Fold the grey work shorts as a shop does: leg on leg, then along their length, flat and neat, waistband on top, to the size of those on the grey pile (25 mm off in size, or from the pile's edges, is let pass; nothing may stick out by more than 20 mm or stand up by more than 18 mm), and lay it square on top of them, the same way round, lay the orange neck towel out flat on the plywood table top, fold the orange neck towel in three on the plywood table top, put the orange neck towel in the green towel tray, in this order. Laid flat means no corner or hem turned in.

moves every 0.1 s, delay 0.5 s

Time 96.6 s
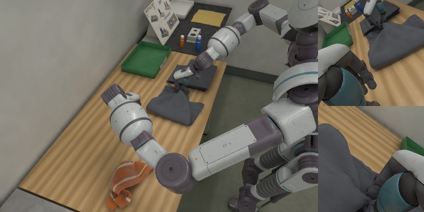C544 R532776564500600500407500536000t520548654i530563655m504559654e644676617 L468751486500600500464500407025t521464653i530419654m506419655e515699370

hold
hold
hold
hold
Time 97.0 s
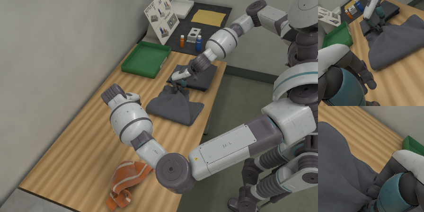C544 R530779565500600500407500536000t520548654i530563655m504559654e642678617 L468751486500600500464500407025t521464653i530419654m506419655e515699370

Rt504526489i498484493m502497497
Rt502498498i500511501m501518502
Rt501472501i500527501m501533502
Rt502466501i501530500m501533501
Rt501473500i500520499m502520499
Rt500490499i500512498m501510499
Ri500506499
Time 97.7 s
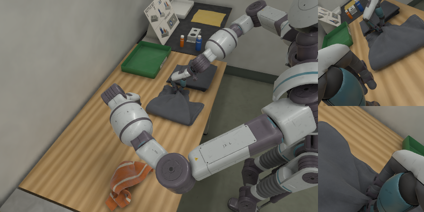C544 R530779565500600500407500536000t520548654i530564655m504560654e642678617 L468751486500600500464500407025t521464653i530419654m506419655e515699370

Rm500502500
hold
Rt500501500
hold
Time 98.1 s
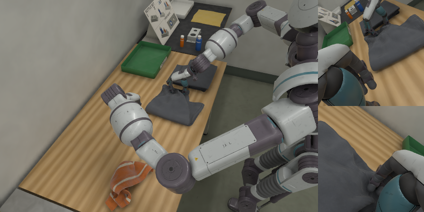C544 R530779565500600500407500536057t521517654i530594655m506596655e642678617 L468751486500600500464500407025t521464653i530419654m506419655e515699370

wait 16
R500493500e499494501
R500486500
R499480500
R500480500
R500479500500502500500
R501480498500504500500
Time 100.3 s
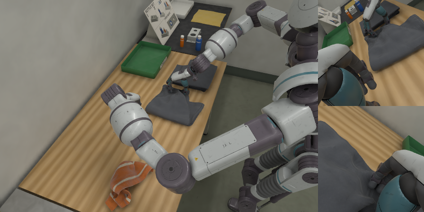C544 R530779565500600500407500536061t521518653i530598655m506599655e642677617 L468751486500600500464500407025t521464653i530419654m506419655e515699370

R501482493500506499500
R502483489500507499500
R502483483500507500500e489497499
R504484480500507500500
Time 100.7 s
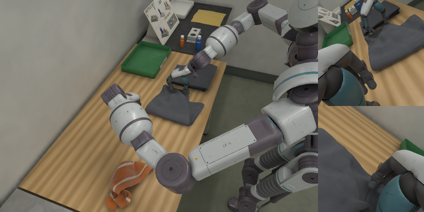C544 R530772565500600500407500536061t521518653i530598655m506599655e643675618 L468751486500600500464500407025t521464653i530419654m506419655e515699370

R504485476500507500500
R505488474500507499500
R505491472500507499500
R504493473500506500500
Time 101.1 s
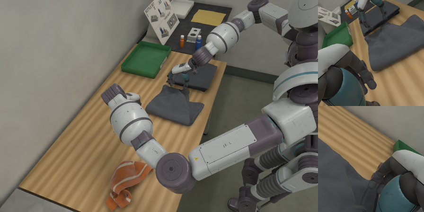C544 R530764562500600500410500543061t521518653i530598655m506599655e642673618 L468751487500600500464500407025t521464653i530419654m506419655e515699370

R504495473500505500500e477507493
R504497477501504500500e478505494
R502498485
R501499495500501500500
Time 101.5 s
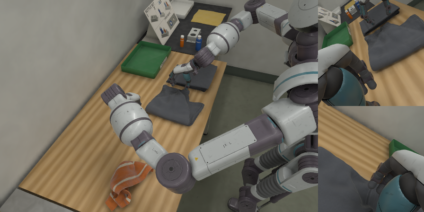C544 R532758553500600499414500551061t521518653i530598655m506599655e637674617 L468751486500600500464500407025t521464653i530419654m506419655e515699370

hold
hold
hold
R499500500
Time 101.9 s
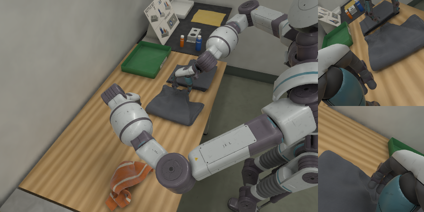C544 R534756542499600500419500558061t521518653i530598655m506599655e628677614 L468751486500600500464500407025t521464653i530419654m506419655e515699370

R498500500 L499500499 B500501499
B500501498
R498500500 L499500499 B499502497
R498500500500499500500 L500500498500499500500 B499502497
